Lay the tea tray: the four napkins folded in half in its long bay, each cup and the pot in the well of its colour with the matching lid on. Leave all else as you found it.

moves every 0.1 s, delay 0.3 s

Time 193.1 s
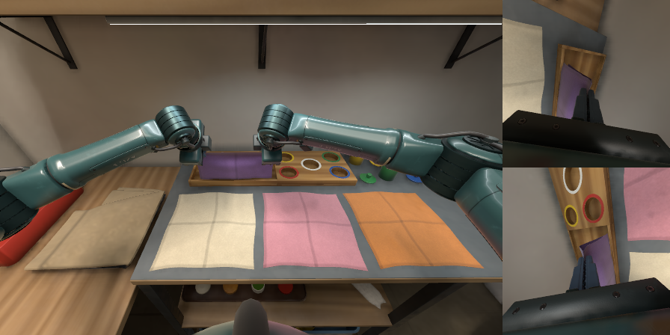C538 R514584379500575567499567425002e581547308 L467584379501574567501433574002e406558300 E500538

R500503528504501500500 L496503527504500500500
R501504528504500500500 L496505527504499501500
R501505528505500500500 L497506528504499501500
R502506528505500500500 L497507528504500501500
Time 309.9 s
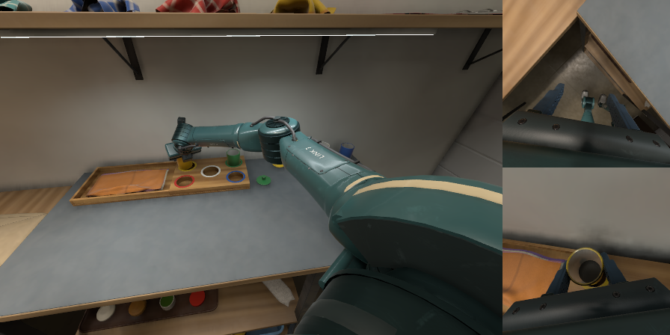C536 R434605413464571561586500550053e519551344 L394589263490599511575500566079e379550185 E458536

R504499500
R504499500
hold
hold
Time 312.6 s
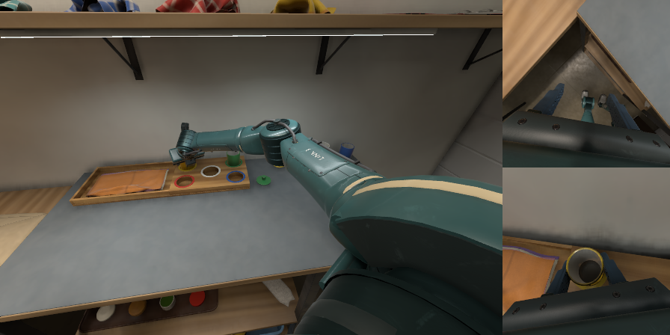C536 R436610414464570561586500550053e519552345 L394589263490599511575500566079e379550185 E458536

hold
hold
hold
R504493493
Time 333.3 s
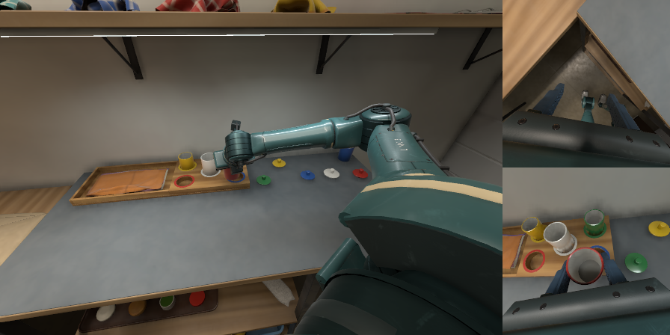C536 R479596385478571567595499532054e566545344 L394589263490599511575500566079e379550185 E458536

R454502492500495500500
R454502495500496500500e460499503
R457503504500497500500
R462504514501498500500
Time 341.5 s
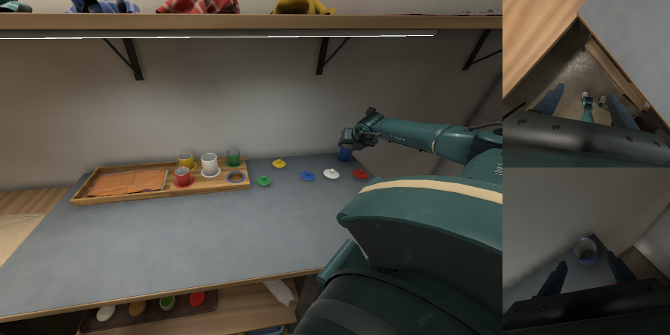C536 R603599426519570569596500473073e605544315 L394590263490599511575500566079e379551185 E458536

R501508507
R502513511
R502516513499500501500
R503517515
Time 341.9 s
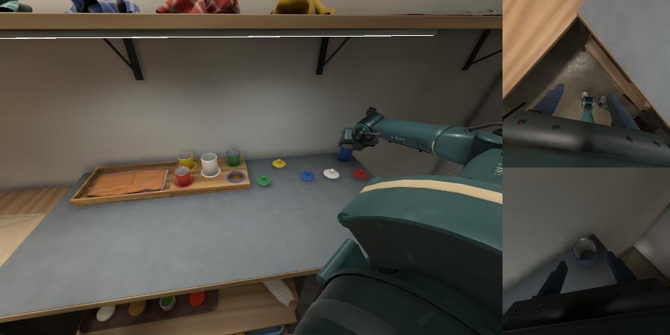C536 R603600427519570569596500473073e604544317 L394590263491599511575500566079e379551185 E458536

R503516515
R503514512
R503510510
R502506508
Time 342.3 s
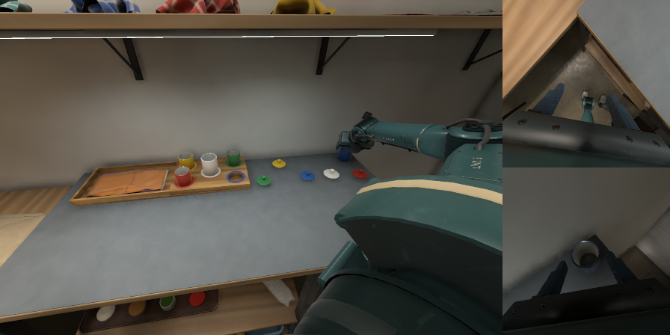C536 R604607433519571568596500473073e597545325 L394590263491599511575500566079e379551185 E458536

R501505505
R501502502
hold
R500500500
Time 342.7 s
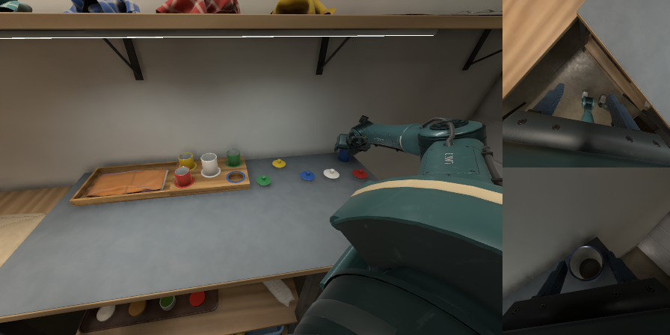C536 R605611437519571568596500473073e593546328 L394590263490599511575500566079e379551185 E458536

hold
R500500500500500500495
hold
R500500500500500500495
hold
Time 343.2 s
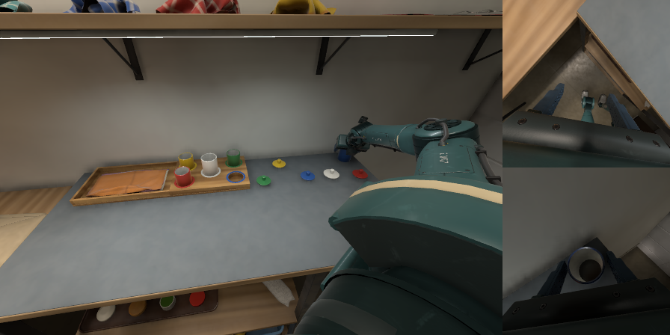C536 R606612437519571568596500473068e592546329 L394590263491599511575500566079e379551185 E458536

R500500500500500500495
hold
R500500500500500500495
hold
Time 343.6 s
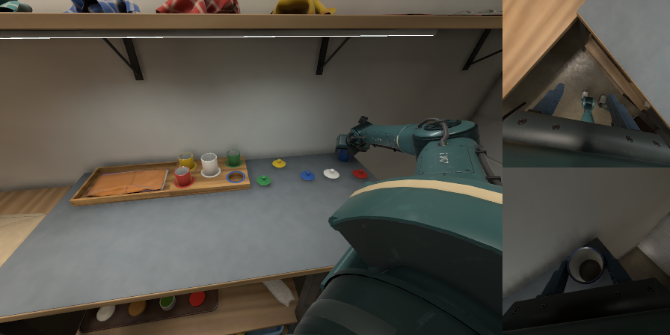C536 R606612437519571568596500473058e592546329 L394590263491599511575500566079e379551185 E458536

R499500500500500500495
hold
hold
hold
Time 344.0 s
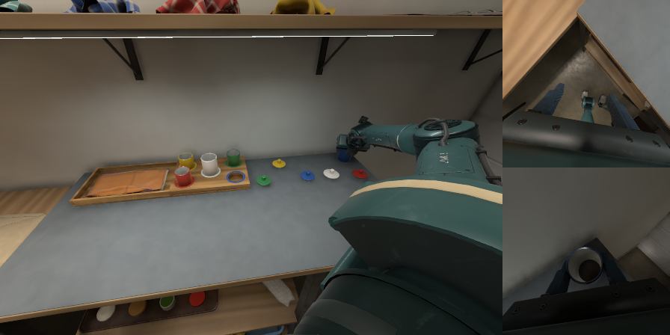C536 R606612437519571568596500473053e593546329 L394590263491599511575500566079e379551185 E458536

R500491499
R499481497
R492473491500499501500
R483470486500498501500
R472477482500497500500
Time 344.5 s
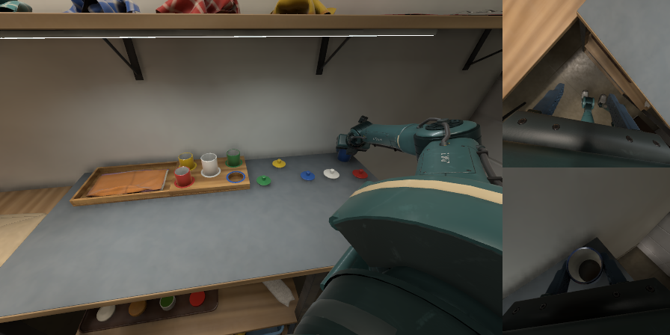C536 R605611437519571568596500473053e593546328 L394590262491599511575500566079e379551185 E458536

R462487481500496500500
R458493481500495500500
R457496482500494500500
R456498482500494500500
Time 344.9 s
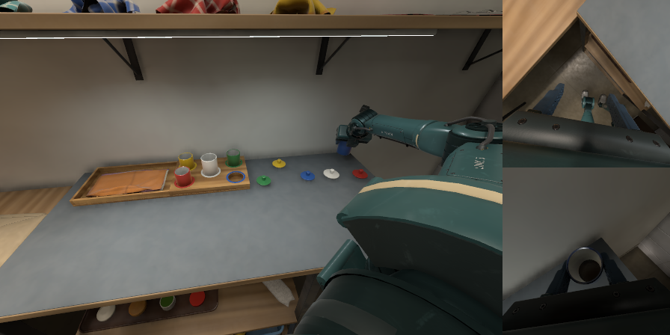C536 R596598430516571569597500477053e602544319 L394590263490599511575500566079e379551185 E458536

R456499483500494500500e501503498
R455499483500494500500 Le500498500
R455499484500494500500
R455500484499494500500
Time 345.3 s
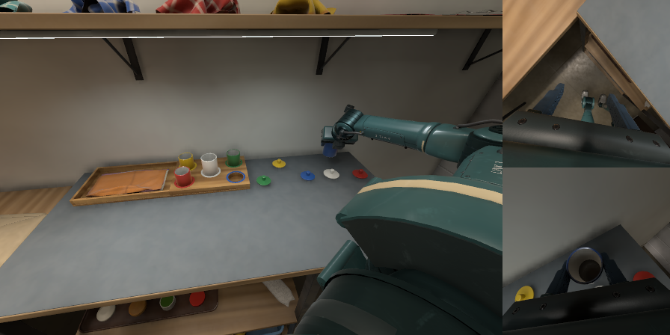C536 R577597422510571570599500485053e604544317 L394590263490599511575500566079e379551185 E458536

R455501484499494500500
R456501484500493501500
R456501484500493501500
R455500485500494500500
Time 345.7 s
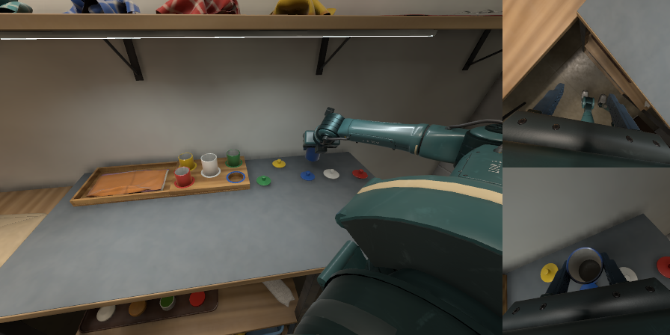C536 R557596415504571570600500494053e602544319 L394590263491599511575500566079e379550185 E458536

R455499486500494500500
R455500486500494500500
R455500486500494500500
R454500487500494500500e479498519 Le499500500
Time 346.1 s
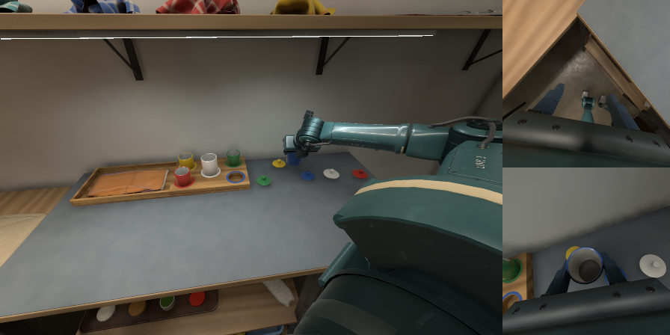C536 R537597408497571570600500504053e597544325 L394590263490599511575500566079e379550185 E458536

R454500489500494500500
R454499491500495500500
R454502491500496500500
R454502493500496500500
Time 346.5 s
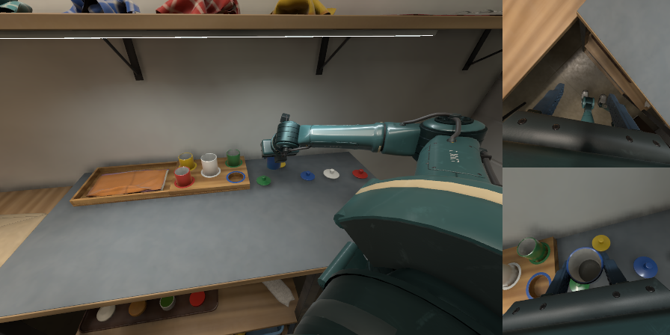C536 R517597402491571570599500513053e588544333 L394590263490599511575500566079e379550185 E458536

R455504494500496500500
R463507495
R473509497500499501500
R486511498500499501500
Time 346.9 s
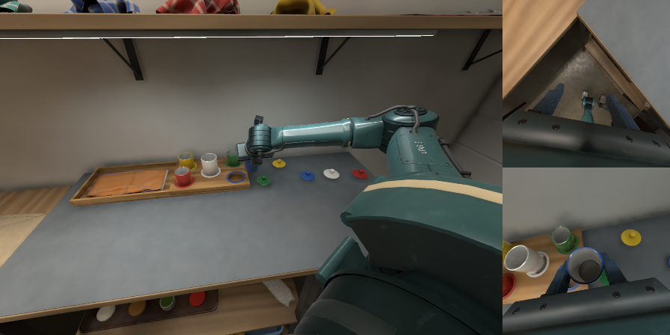C536 R496598398486571569598500520053e573544341 L394590263490599511575500566079e379550185 E458536

R496512499e494502502
R501508500e497498501
Re500498500
hold
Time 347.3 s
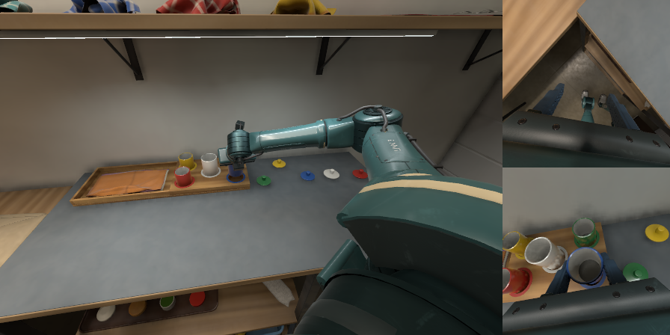C536 R486602397485571569598500521053e567546344 L394590263490599511575500566079e379550185 E458536

hold
R500501499
R500503499
R500504499
R500504500
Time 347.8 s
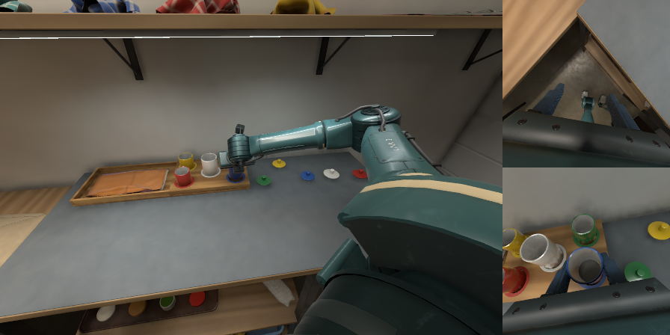C536 R487603397484571569598501522053e567545344 L394590263491599511575500566079e379550185 E458536

R500504500
R500504500
hold
hold
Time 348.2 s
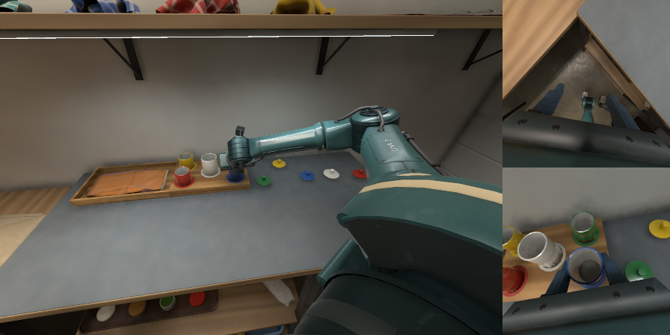C536 R486605397484571569598501522053e566546344 L394590263491599511575500566079e379550185 E458536

R500500500
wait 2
R500502500
R500504500
R500505500
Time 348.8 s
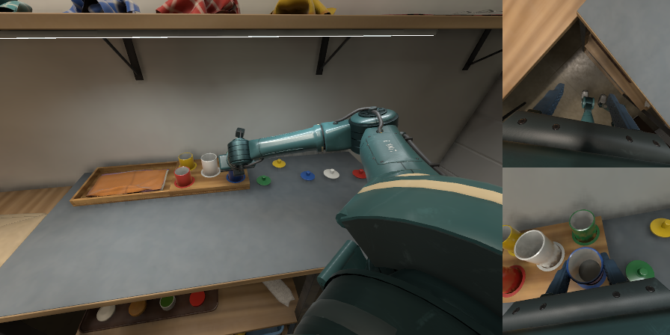C536 R486606397484571569598501522053e566546344 L394590263491599511575500566079e379550185 E458536

R500505499
R500505499
R500504500
R500504500
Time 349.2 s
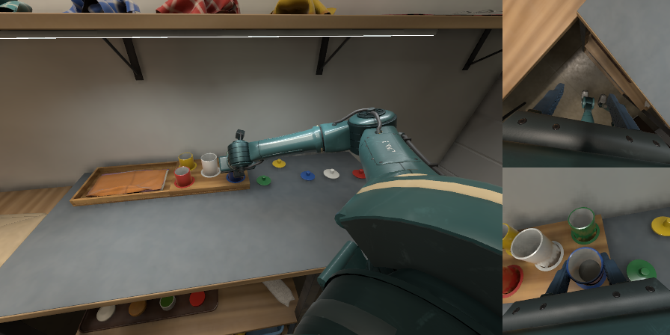C536 R487608397484571569598501521053e566547344 L394590263491599511575500566079e379550185 E458536

R500504500
R500503500
hold
hold
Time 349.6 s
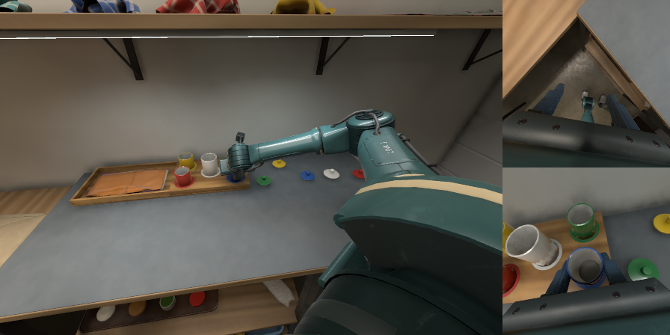C536 R486610397484571569598501522053e565548344 L394590263490599511575500566079e379550185 E458536

R500502500500500499517
hold
hold
hold
hold
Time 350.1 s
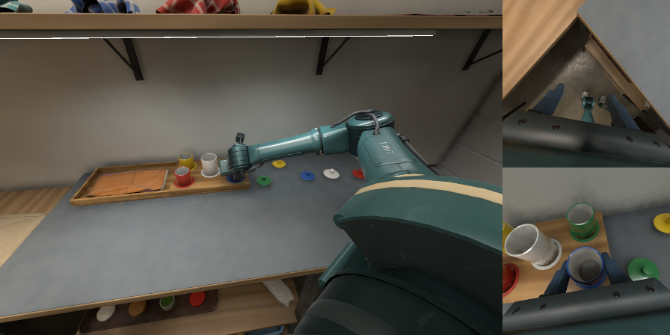C536 R486611397485571569598500522066e565548344 L394590263491599511575500566079e379550185 E458536

hold
R501496495
R502490490
R504484485
R504480481
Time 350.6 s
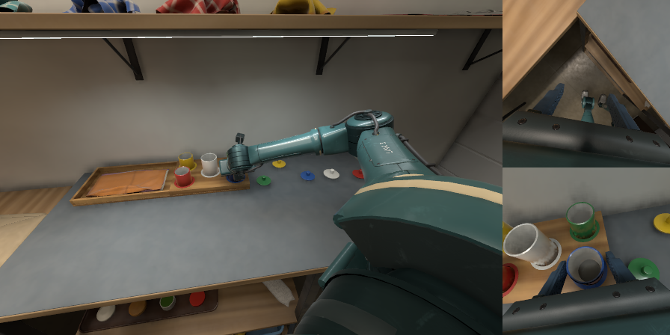C536 R487611396485571569598500522070e566548344 L394590263491599511575500566079e379550185 E458536

R505478480
R507479483500500500495
R515488493497501500500
R525498503493502499500
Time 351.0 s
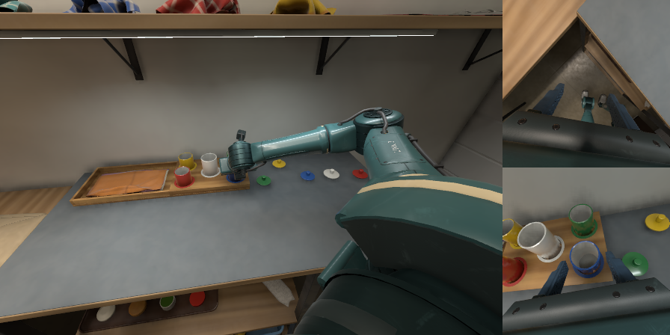C536 R488604390485571569598500522070e569546343 L394590263491599511575500566079e379550185 E458536

R529502508491502498495
R529502509491501498500
R529502510491501498495
R528503510492501499500
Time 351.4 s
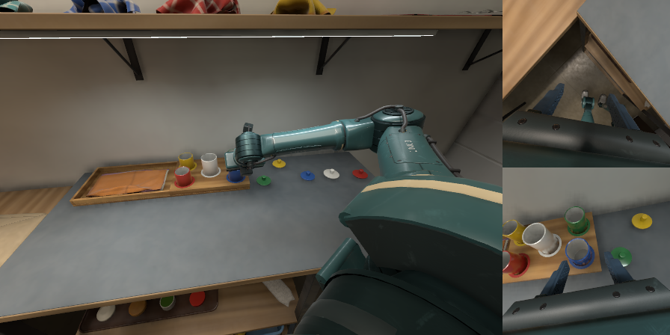C536 R495599387486574565598500520065e576544340 L394590263491599511575500566079e379550185 E458536

R523509512495501499495
R517516512
R510519509499500499495
R504518506
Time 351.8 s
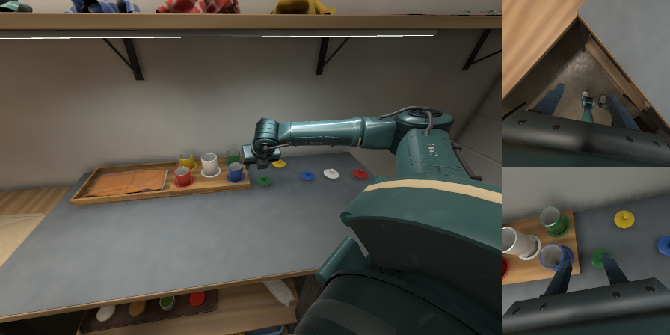C536 R509600392489583555598501519051e585544335 L394590263491599511575500566079e379550185 E458536

R501514503500500500495
R500510502
R500505501500501500495
hold
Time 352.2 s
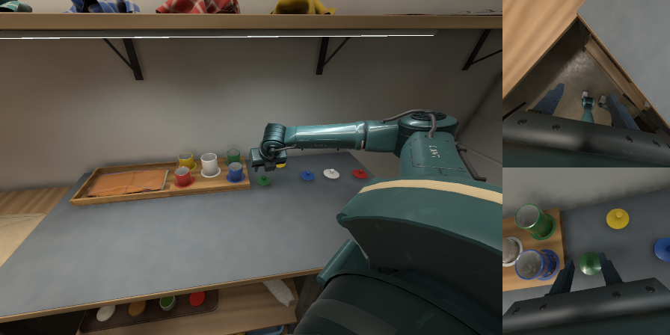C536 R512608395490584553598500518041e585545335 L394590263491599511575500566079e379550185 E458536

hold
hold
R501502500501499500497
R501505500501499500495
